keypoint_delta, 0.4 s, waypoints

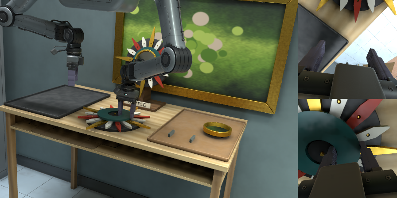R -66 510 1431, 0 100 0, 94 0 -34, 52. L -324 365 1431, -1 100 0, 9 0 -100, 94. Base. Camera 1358, 2 28 96, 100 -9 0

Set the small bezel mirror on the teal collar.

R500499500488499504512499495 B500500500
